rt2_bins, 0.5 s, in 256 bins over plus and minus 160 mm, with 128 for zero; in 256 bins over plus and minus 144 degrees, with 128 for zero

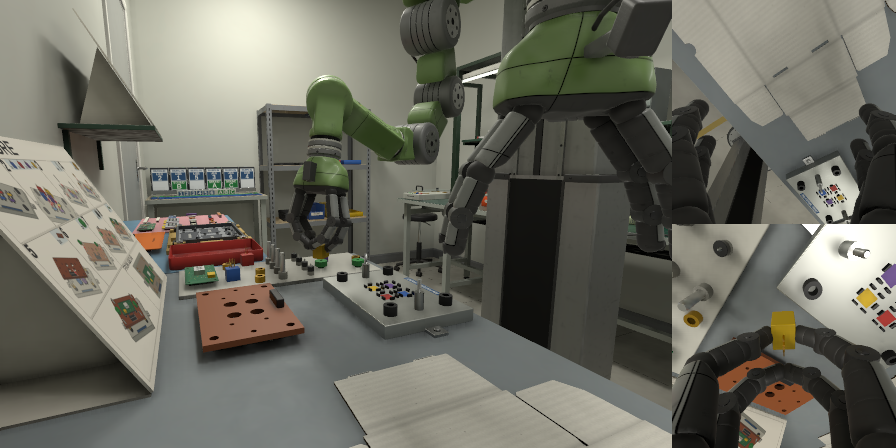R 451 -7 93, 16 12 -98, -64 77 -1, 13, tips 18 -14 146, 18 15 146, -18 4 142, -18 -5 142. L 404 398 173, 0 0 -100, 83 -56 0, 126, tips 18 74 147, 18 -74 147, -18 -74 147, -18 74 147. Base. Camera 661 585 228, -38 -91 -16, -92 39 -1

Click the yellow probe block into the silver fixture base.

0 86 168 124 128 128 164 255 128 128 128 128 128 128 128 128 128 128 128 128 128 128 128 128 128 128 0 128 128 128 128 128 128 128 128 128 128 128 128 128 128 128
